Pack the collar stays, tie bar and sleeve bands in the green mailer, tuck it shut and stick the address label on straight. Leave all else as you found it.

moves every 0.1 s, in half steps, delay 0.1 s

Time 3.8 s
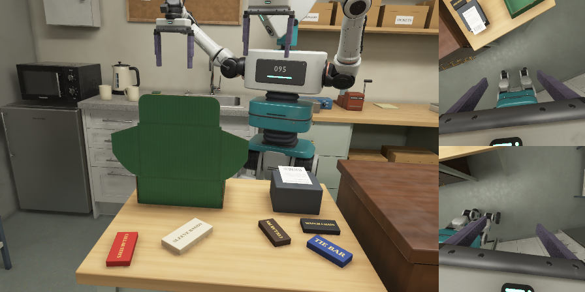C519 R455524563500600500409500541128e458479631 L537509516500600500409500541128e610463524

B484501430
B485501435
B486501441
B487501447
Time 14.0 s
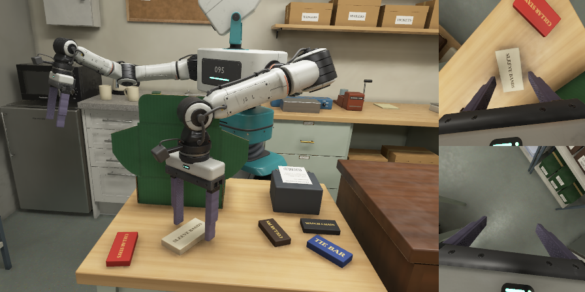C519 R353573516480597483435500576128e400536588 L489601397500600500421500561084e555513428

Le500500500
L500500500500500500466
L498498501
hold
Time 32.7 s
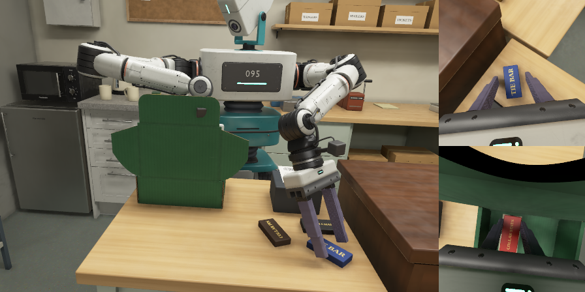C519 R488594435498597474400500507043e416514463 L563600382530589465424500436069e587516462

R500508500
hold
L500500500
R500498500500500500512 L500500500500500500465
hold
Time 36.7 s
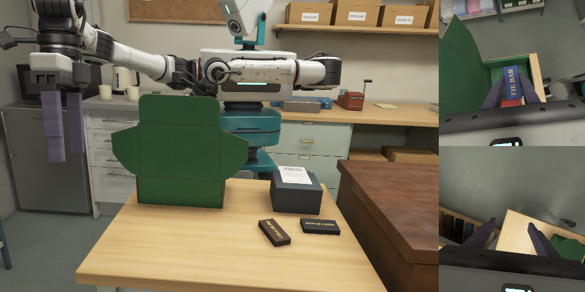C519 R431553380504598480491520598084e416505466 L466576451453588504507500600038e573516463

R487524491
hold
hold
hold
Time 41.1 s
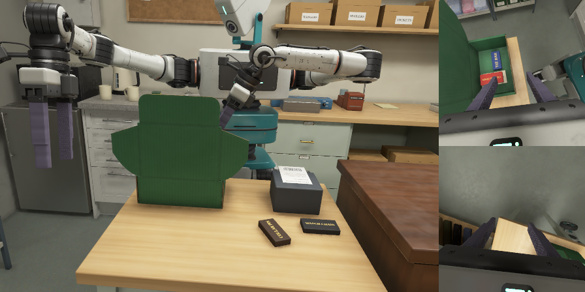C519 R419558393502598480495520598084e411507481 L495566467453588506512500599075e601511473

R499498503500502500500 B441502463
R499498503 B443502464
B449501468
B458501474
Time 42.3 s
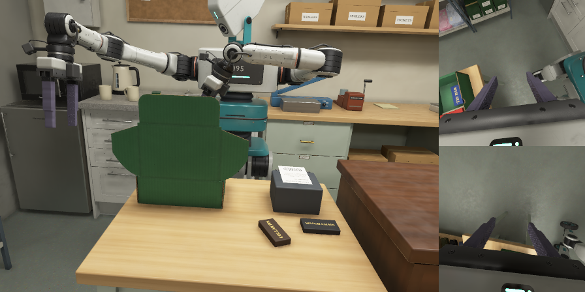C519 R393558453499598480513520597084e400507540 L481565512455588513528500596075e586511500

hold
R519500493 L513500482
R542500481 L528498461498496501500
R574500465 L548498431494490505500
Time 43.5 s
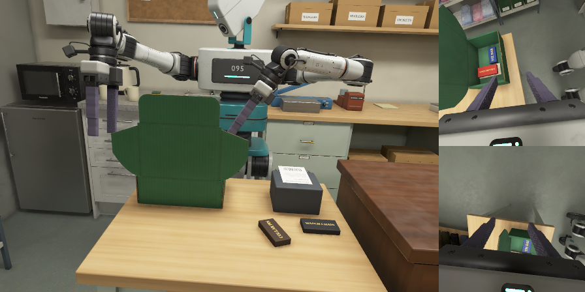C519 R427558438498598480513520597084e417505525 L513564470446584493510514599075e616519508

L556498384491490505500e499510498
L535498379494490505500e476510488
L513496384496492504500
L495498411496494502500
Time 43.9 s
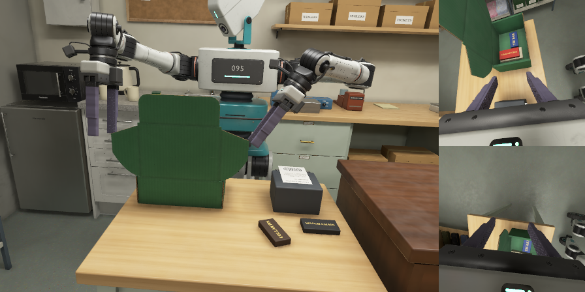C519 R427558438499598480513520597084e416505525 L526564445443581486502519598075e616521507

L486500442
L488498472
L494498492
hold
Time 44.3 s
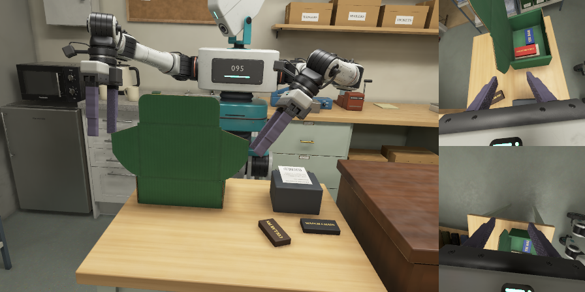C519 R427558438499598480513520597084e416505525 L525564431443580484500519598075e605522503

hold
R515502499500500500503 L484504499
R530504496 L468508498
R542508494 L461510497
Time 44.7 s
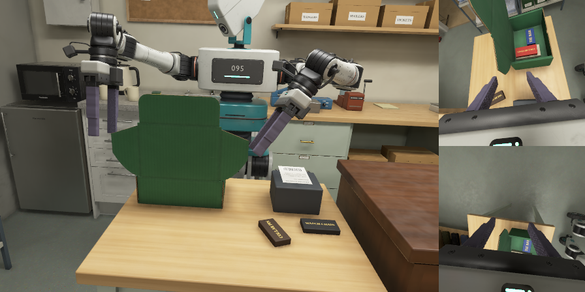C519 R428558438499598480513520597084e417505525 L523564431443580483499520598075e604522503

R548508494 L463506498
R546506493500500500503 L478502500
R533504495500500500460 L494500501498500501460
R519502497499500498460 L500500500498502501460
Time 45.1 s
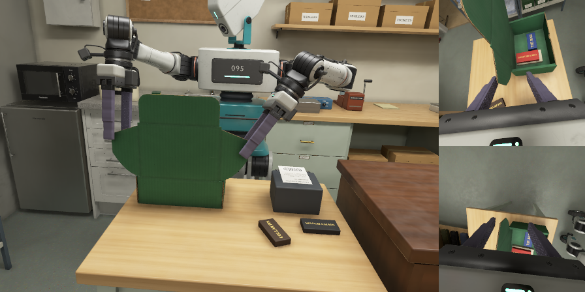C519 R437560437498598480513520597084e420505523 L516565430443580483499520598075e599522501

R506500499499500498460 L500500500500500500460
R498500501500500500460 L498500501500500500460
R498500501500500500460 L498500501500500500461
R500500500500500500462
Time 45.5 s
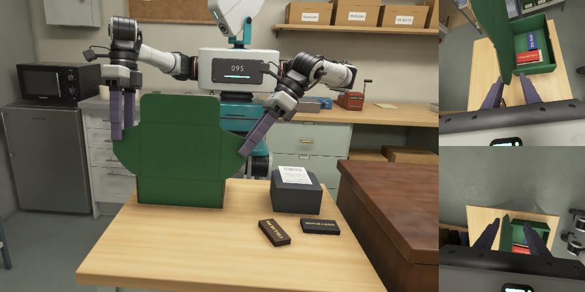C519 R440560437499598479513521597051e421505522 L516565430443580483500521598035e599522501

hold
hold
hold
hold
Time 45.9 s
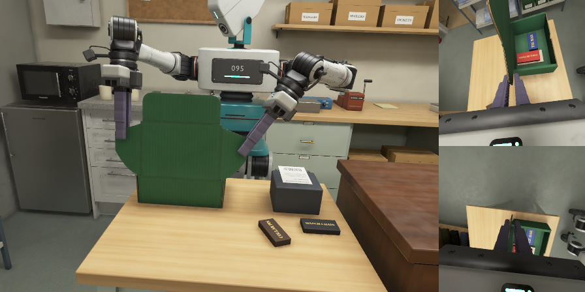C519 R440560436499598479513521597013e421505522 L516565430443580483500521598013e599522501

R500500500500500500487 L500500500500500500487
hold
R500500500500502500500
R501500502499506498500 L501500502500494500500
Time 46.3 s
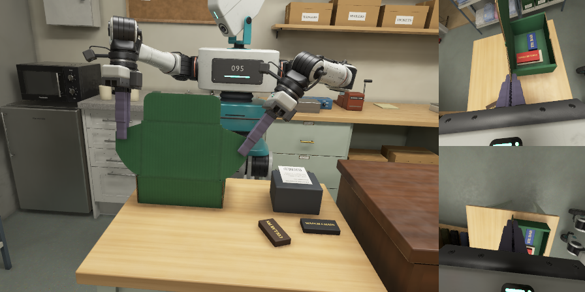C519 R440560437499598480513520597002e421505522 L516565430443580483500520598002e599522501

R501500506499514498500 L500502504499486503500e523492506
R503500510497526495500 L501502511500474504500
R505502513498538492500 L499502516501462506500
R507502519500546491500e487490513 L496506522500454509500
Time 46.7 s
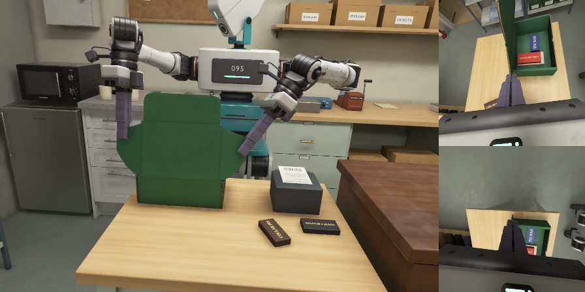C519 R440560438499598479524521595002e419505523 L516565432443579477488520597002e604521503

R510504520499552489500e485488514 L492506524501448511500
R513504521498556487500 L488506526501446511500
R513504518500556487500 L486506525503446510500
R515504517500556487500 L484508522503446510500
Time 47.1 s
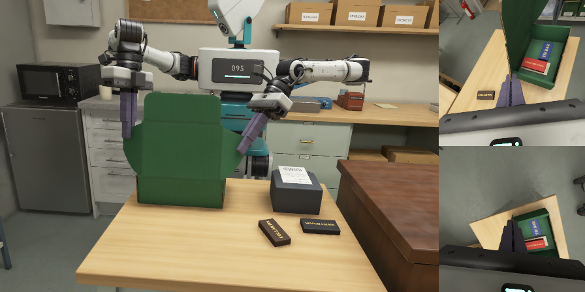C519 R442561442499598478559518578002e416504526 L514566436450574455451518585002e612517506

R517504516498556487500 L481508521501446511500
R519504515496556488500 L480508519499446512500
R521502514495556487500 L479506517498446514500
R522504512494556488500 L476508514496446515500
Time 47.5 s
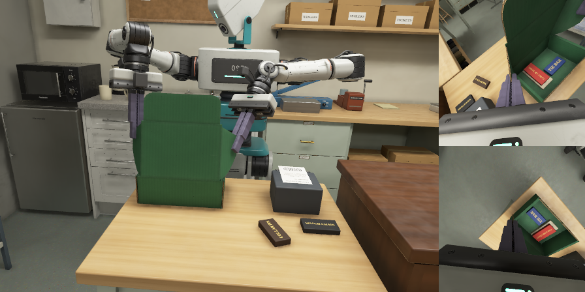C519 R446562446499597477588512547002e414503528 L510567441466570437419512557002e606515504

R522506512491554487500 L476510514494446514500
R522510512486552485500 L476512514490448516500e410512485
R521514514478550484500e473496527 L476516514484452517500
R516524519467538488500 L483526515470464515500
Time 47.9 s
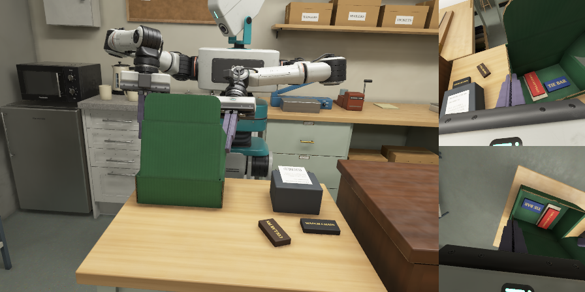C519 R451564448498596470600504507002e411503531 L505569444487562423402504519002e588517500

R509532522456522493500 L493534517459480512500
R504536525455508500500 L499536516456494506500
R499532521462498504500 L505532513461502502500
R500524513473494505500 L506524508472504498500e481526503
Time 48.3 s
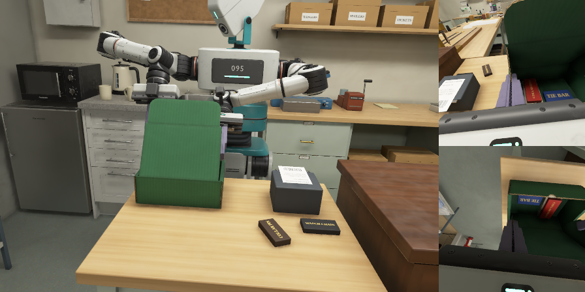C519 R453570453496582443599498489002e400506541 L503575448496537407400497503002e576527499

R499514507487494505516 L504516504485504496500e487512502
R499506503495496503500 L503510501495502498500e494504501
Le500502500
hold
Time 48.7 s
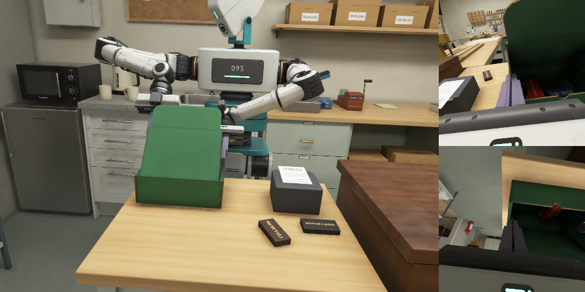C519 R453574455495572431600499493002e396510545 L504578449494522403400499506002e573530499

hold
L502504499500500500500
hold
L502502499
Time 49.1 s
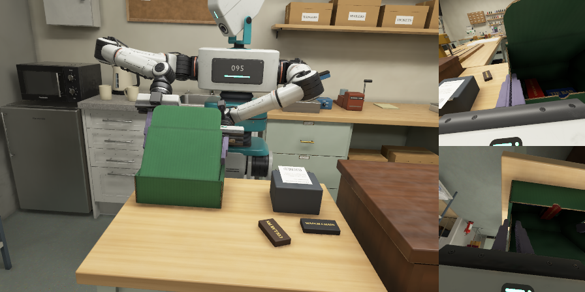C519 R453574455496573432600499493018e396510545 L503578449494522403400499506002e573530499

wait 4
R501502497
hold
hold
R500500500
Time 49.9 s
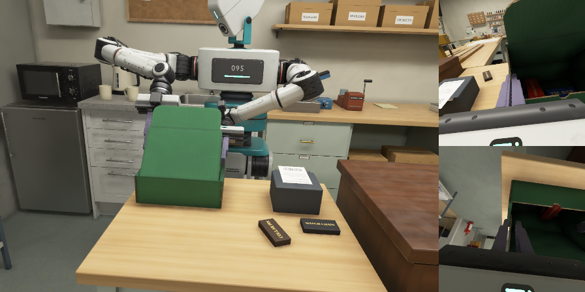C519 R453574455496573432600499493018e397510544 L504578449494522403400500506002e573530499

hold
R499498503
R500486513
R502470526
R500462536502498504500
R499460538502494508500
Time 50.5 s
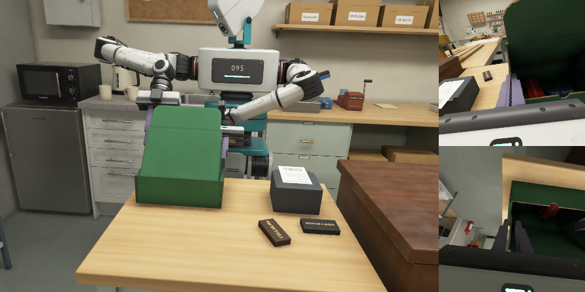C519 R453570458496573432600499493018e395509547 L504578449494522403400500506002e573530499

R493462535506486517500
R489466532513476525500e497472521
R489458535518464531500
R492446538522454534540
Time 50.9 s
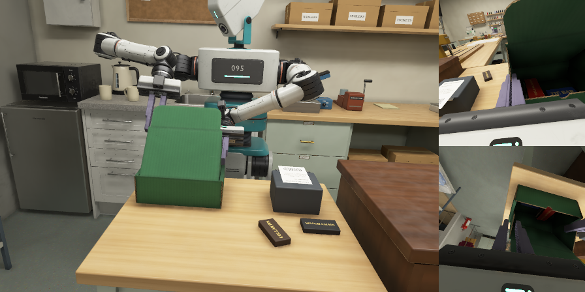C519 R452562466494575435599511504018e394505552 L504578449494522403400500506002e573530499

R500436531522444531540
R512430519522440529540
R530430498520436526540
R548434480517434521521
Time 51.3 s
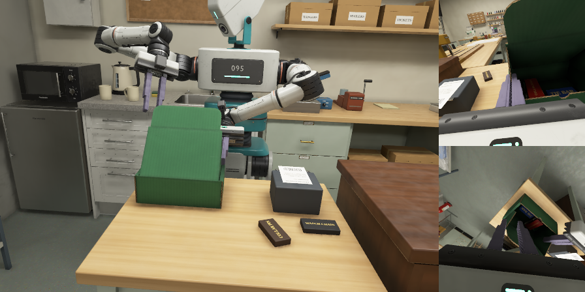C519 R452548473499584446584530545039e394499556 L504578449494522403400500506002e573530499

R560444463514432515500e546464450
R566458453511432512500
R570476447507434510500 L500502500
R569492445505440506500
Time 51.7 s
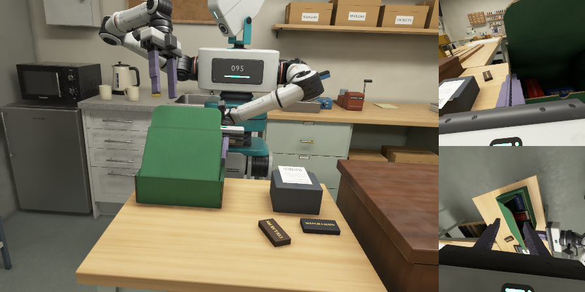C519 R464535466513590459546531583060e404492545 L504578449494522403400500506002e573530499

R566510444503450501500
R561524447500462500500
R547530456498478501500
R532526470498490501500
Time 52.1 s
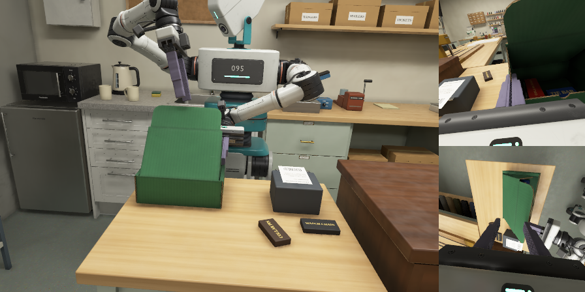C519 R479537454525592470511529595060e416494531 L504578449494522403400500506002e573530499

R516520492
R505516509
R500524522
R500536527e476506514
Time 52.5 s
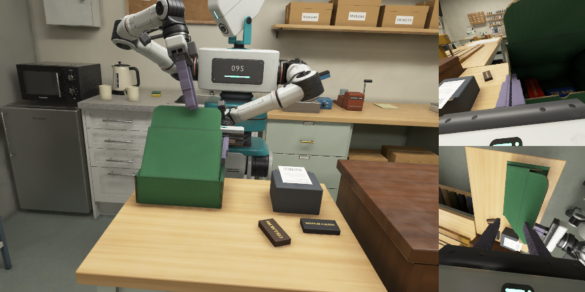C519 R484542452525592470506529595060e419495528 L504578449494522403400500506002e573530499

R501546524e478508514
R502554517
R500562504
R498560492
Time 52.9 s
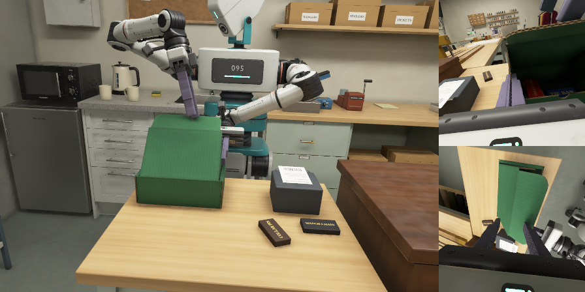C519 R484550457526592470506530595060e414497530 L504579449494521402400500506002e573530499

R498552483
R497542477
R497530477
R498518483
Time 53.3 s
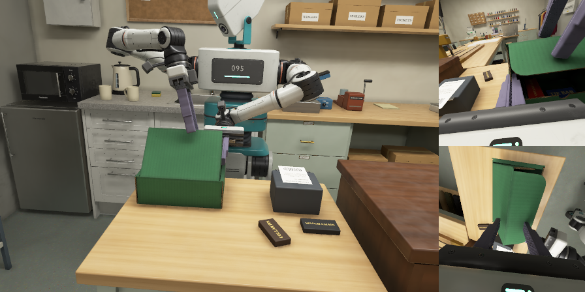C519 R484561455526592471506529596060e414502528 L504578449494521402400500506002e573530499

R499510489
R499504494
R499496503
R498490510
